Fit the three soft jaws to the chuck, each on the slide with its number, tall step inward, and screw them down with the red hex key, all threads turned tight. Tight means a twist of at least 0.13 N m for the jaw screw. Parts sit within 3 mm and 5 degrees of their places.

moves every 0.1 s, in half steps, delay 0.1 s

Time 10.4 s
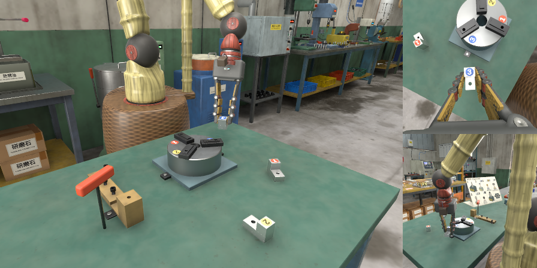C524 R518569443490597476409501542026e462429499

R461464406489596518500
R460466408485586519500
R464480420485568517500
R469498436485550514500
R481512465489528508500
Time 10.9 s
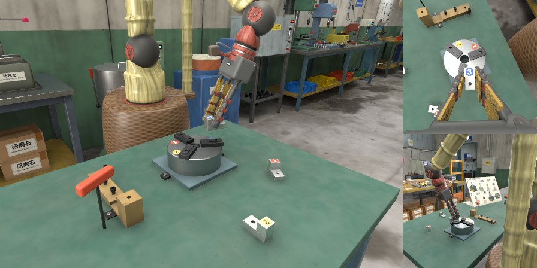C524 R509561418462592491470497595026e474434481

R492516489
R497510502
hold
hold
hold
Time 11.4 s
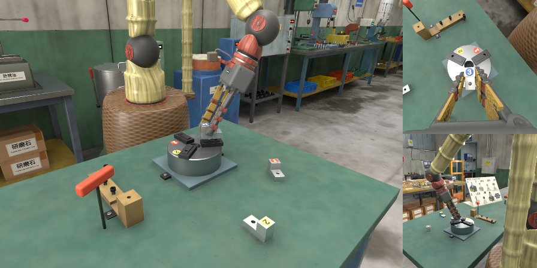C524 R507565414458590491482501598026e477437477

R500506497
R503514498
R502514499
R498508501
R497504502
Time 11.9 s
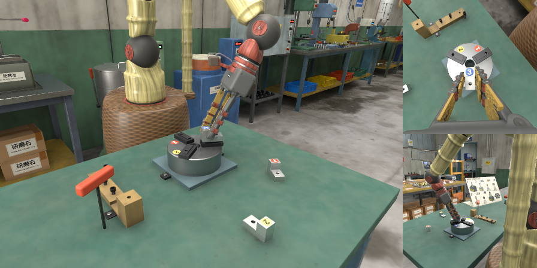C524 R507567413458590492482501598026e479439475

R497504500500500500500
R497502500
R498500501
hold
hold
R498500501500500500511
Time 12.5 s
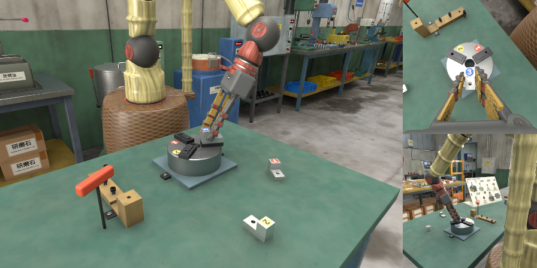C524 R507568413458590492482500598026e479439475

hold
hold
hold
hold
hold
hold
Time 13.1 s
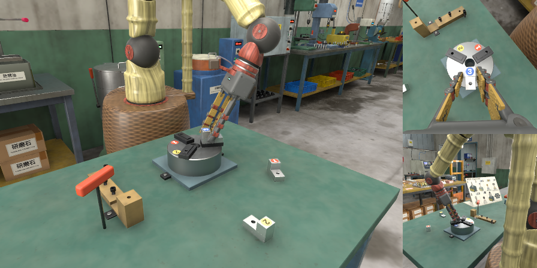C524 R508569413457590492482500598037e479439475

hold
hold
R497488500
R500472500502498499520
R510444497508486497500
R526428495517468492500
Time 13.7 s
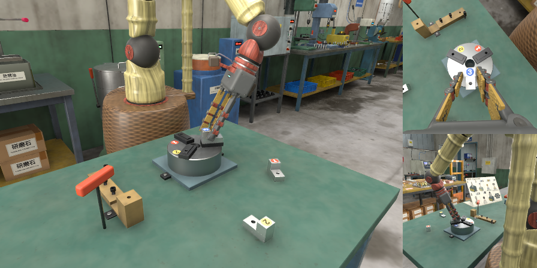C524 R508566413458590492481500598037e478438476

R562450485526442485500
R591490478533420480500
R602520475533410477500
R599534475529406475500
R591540478525404473500
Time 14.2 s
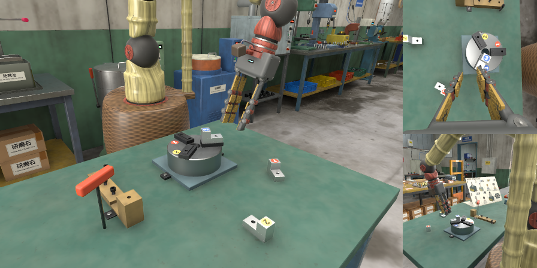C524 R526559409474597495430485570037e480437474

R587542479519406473500
R583548480512418473500
R572552483506434478500
R544546492502460486500
R514534499501482492500
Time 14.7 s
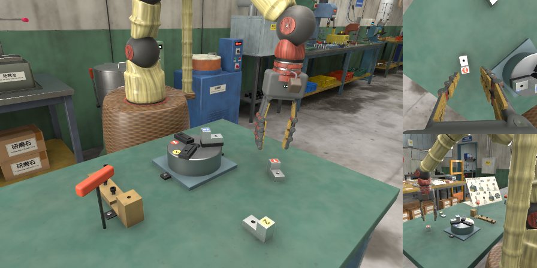C524 R550571403497600499400497496057e489445465

R498518501
hold
hold
hold
R497514502500500500486
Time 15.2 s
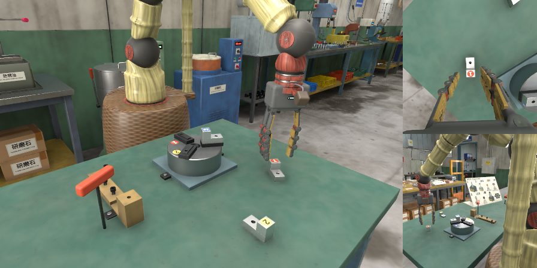C524 R552576402501600500401501488057e490447464

R494528502
R494538502
R497540502
R497536502
R498524501497500500500
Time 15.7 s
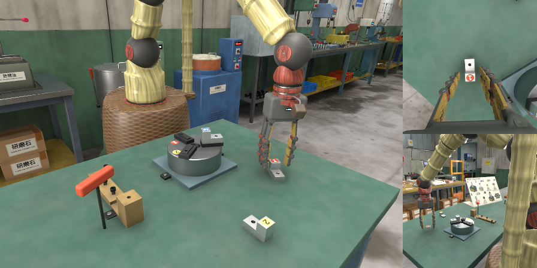C524 R551584403501600500401501488050e492451461

R498510501
hold
hold
R498496501500502500474
hold
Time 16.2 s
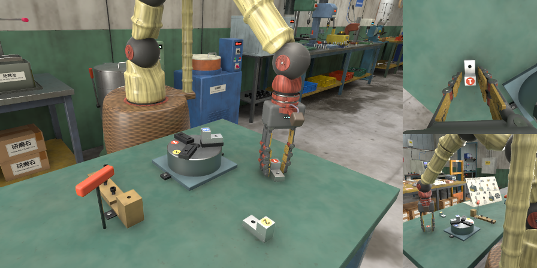C524 R551588403501600499401501488043e493452460

hold
hold
R496496501
hold
hold
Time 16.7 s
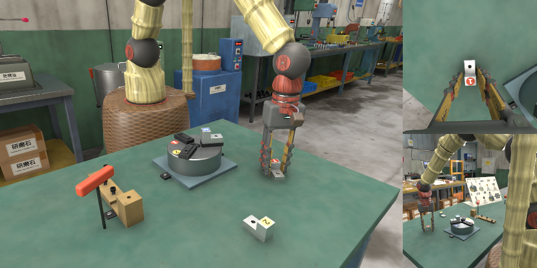C524 R551588402501600499401500489036e494452460

hold
hold
hold
hold
hold
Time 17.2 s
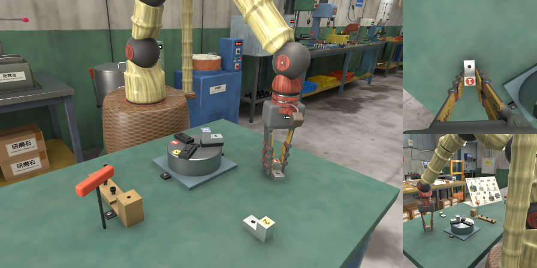C524 R551588402501600499401500489026e493452460

hold
hold
R498486501
R494470502500506500500
R475440507500532500500
R451418515500560500500
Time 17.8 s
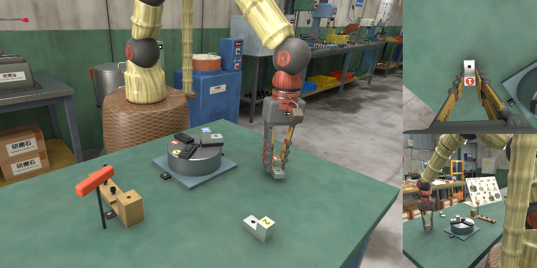C524 R551585403500600499400500494026e493451461

R429410519500584500500
R417416523500598500500
R416424522500604500500
R420432521503606500500
R417440520503608500500
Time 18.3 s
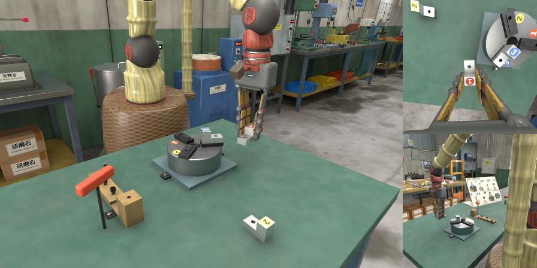C524 R531563408502600498429502571026e475436473

R411450522501610502500
R402466527501612502500
R393482529501614502500
R385494530501612502500
R388502528501604502500
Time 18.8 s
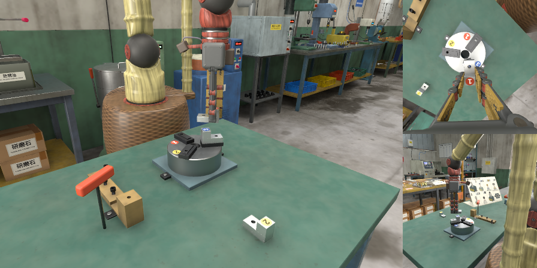C524 R505555414502600498526501597026e459428487

R419530522501586502500
R455556514502566503500
R482556506502536503500
R496534501500512500500
R497512502
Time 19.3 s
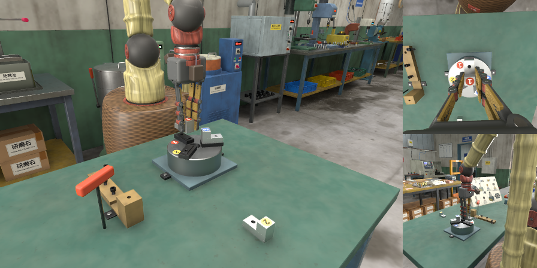C524 R491565417500600500576500565026e454428489

hold
hold
hold
R499506498
R497514500
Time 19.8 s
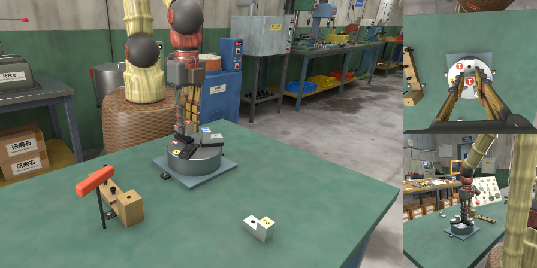C524 R491566418501600499576500565026e454428488

R498514501
R497508502
R497504502
R498504501
hold
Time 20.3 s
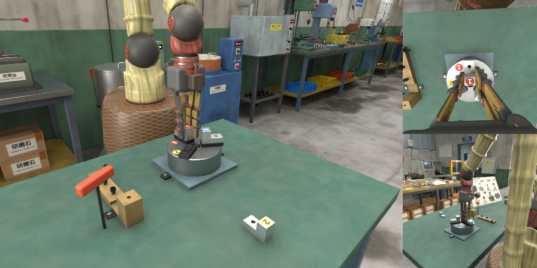C524 R491570418501600499576500565026e455429486

hold
R498500501500500500511
hold
hold
hold
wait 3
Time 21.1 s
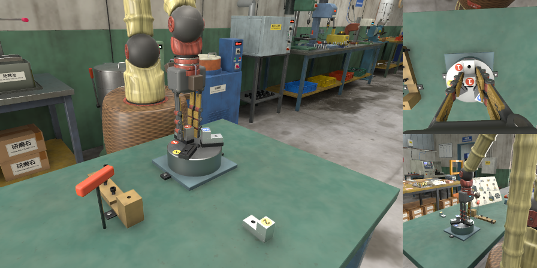C524 R491570417500600500576500565037e456430485

hold
hold
hold
R498488501
R498476501500504500520
R497450502499514498500
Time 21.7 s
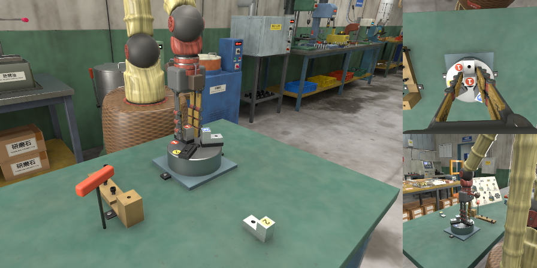C524 R491570417501600499576500565037e455429486

R499430498498528497500
R513434470494556492500
R529454440492584489500
R542476420495598486500
R545494418497602482500
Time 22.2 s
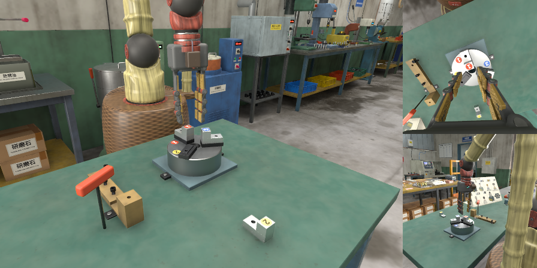C524 R494555411505600494596497529046e453426491

R542506420496602478500
R540508424495602476500
R540512427498602474500
R540516427501604472500
R539518425501604469500
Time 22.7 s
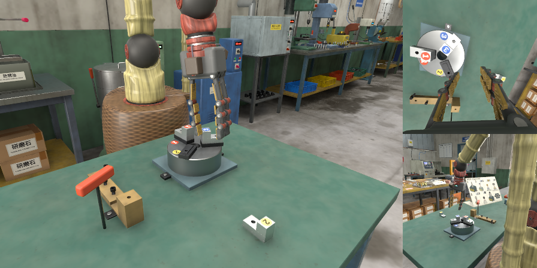C524 R507557389514598484576479439057e459430478

R540518424502602466500
R542518423506602462500
R544520419508604458500
R548522411510604457500
R550524407512598456500
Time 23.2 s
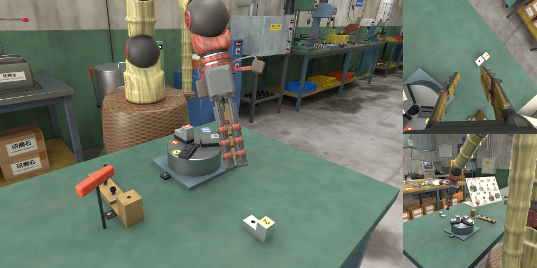C524 R518563368523593472484475405057e465437464

R546528415510582460500
R536534432507564467500
R519530463503538480500
R504524489500514493500
R500510503498502497500
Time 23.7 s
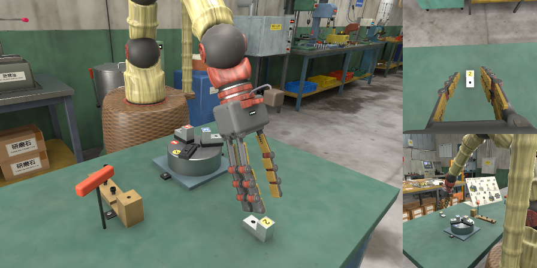C524 R530572348529588463423499436057e472448449

hold
hold
R497500500500500500500
hold
R498500501500500500486
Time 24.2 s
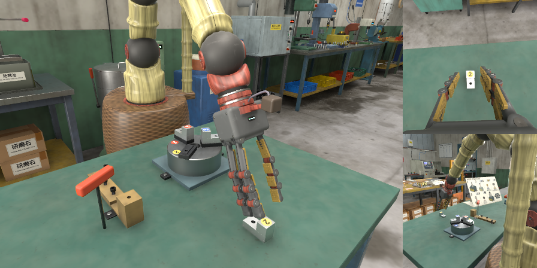C524 R530573348530588462422500437057e473449449

R497510502
R497526502
R496540501
R497542500
R497536502
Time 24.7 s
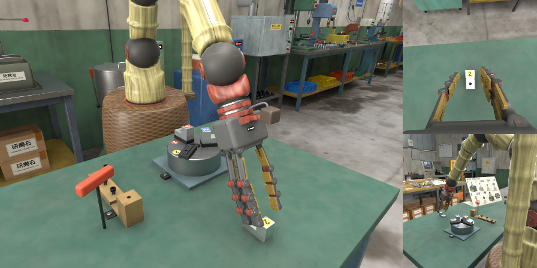C524 R530579347530588462422500437055e474452446

R497526502
R498512504
hold
hold
R497496500500500500474
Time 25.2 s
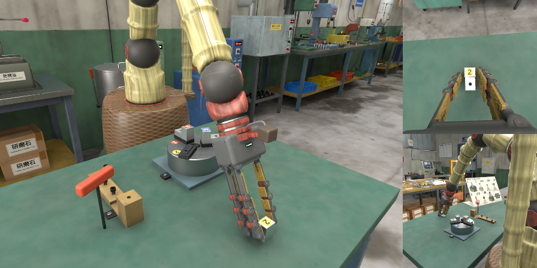C524 R530586348530588462422500437043e475455444

hold
hold
R497496502
hold
hold
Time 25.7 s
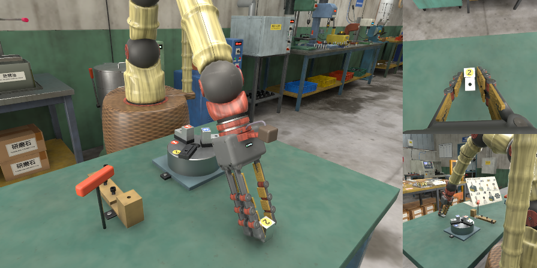C524 R530586347530588462422500437035e475455444

hold
hold
hold
hold
hold
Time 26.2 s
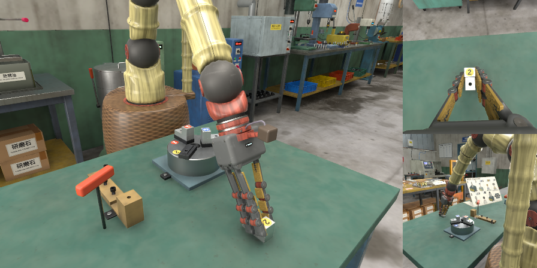C524 R530586348530588462422500437026e475455444

hold
R498484501
R495468506500494503500e496494508
R477444533503468513500e481476522
R454430565507440522500e467460533
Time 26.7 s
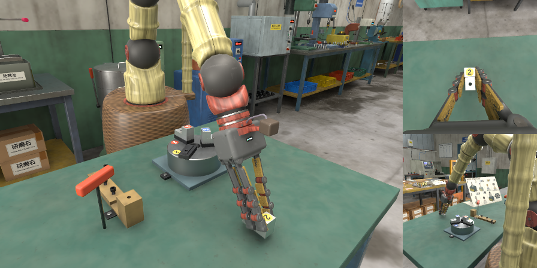C524 R529582349530588464425498434026e474454446

R441430581509418526500e466460531
R435444590513404527500e470472520
R435454590517396522500e476482511
R437456589517392515500e478488504
R437456589518388504500
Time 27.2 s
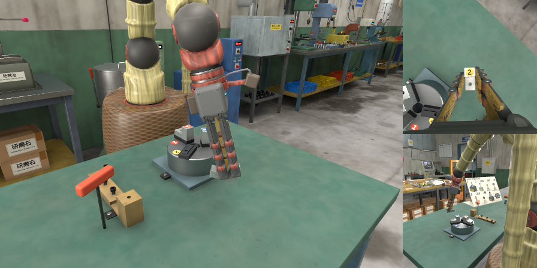C524 R513567371526597496500496400026e465443455

R435454590519388495500
R435454593520392487500
R434458595521398481500
R443486581520414480500
R458522560518434481500
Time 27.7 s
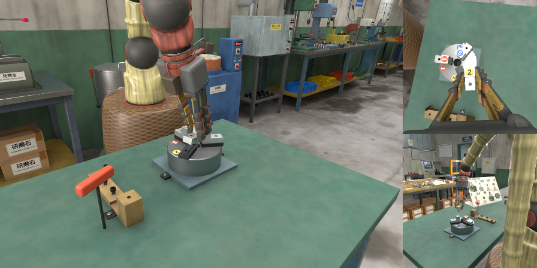C524 R496557395519593533583503445026e458439459

R477538533513462487500
R491534512506484495500
R498518504
R498504504
hold
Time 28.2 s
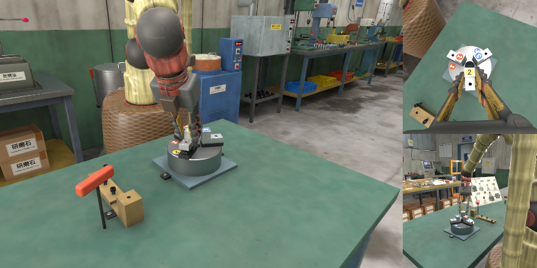C524 R492565401516588544594500467026e459443453

hold
R497504500
R498512501499500498500
R498512501
R498508501
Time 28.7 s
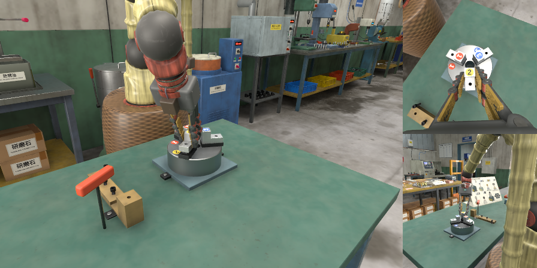C524 R492567401516588544594499467026e459444453

R498506501
R497504502
hold
hold
R497500502498500501511
hold
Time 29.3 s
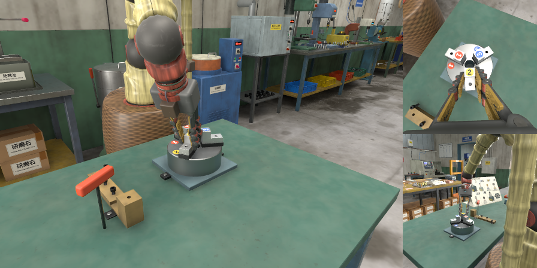C524 R492568401516589544594499467026e459444452

R497500502500500500500
hold
hold
hold
hold
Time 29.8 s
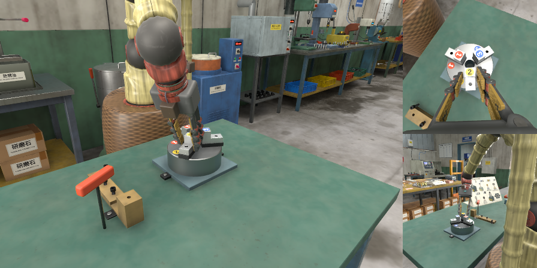C524 R492568401516589544594499467037e459445452

hold
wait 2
R498486501
R497472500498500501491
R492446496496506505500
R479428489493514508500
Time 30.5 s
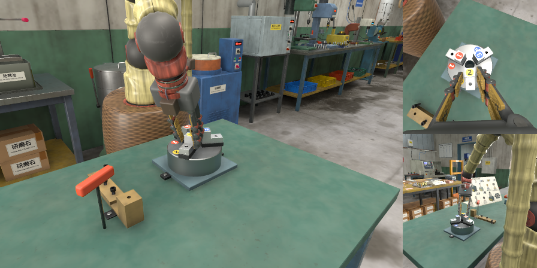C524 R492566401516589543594500467037e459443453

R442446464487528515500
R406484443481542525500
R393522433475552527500
R396544433471558527500
R399554436470558523500
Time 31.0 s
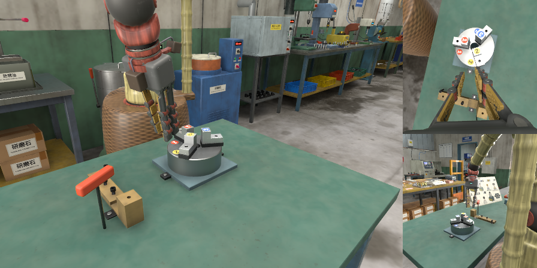C524 R475558389512596525579507439028e452437460

R403556438470556520500
R413556446474546515500
R432554457479534509500
R459546476486520505500
R485534494492508503500
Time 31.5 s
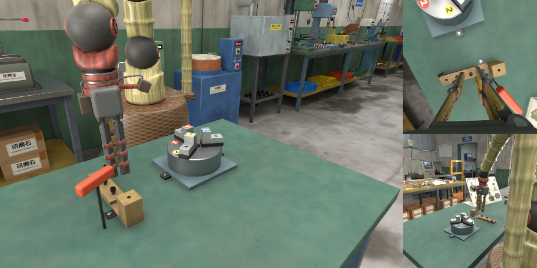C524 R452573373503600499542498409028e446441457

R498516501
hold
hold
hold
hold
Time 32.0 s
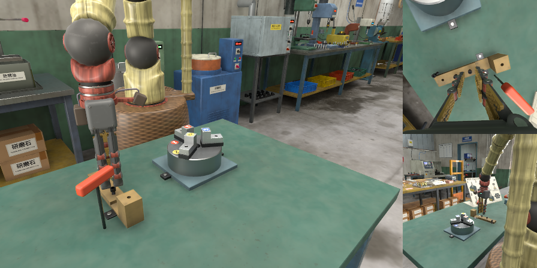C524 R450578372502600496539496408028e445442456

R501498502
hold
R501498502
hold
R500498503
hold
R500500503500500500493
R500510503
R500520503
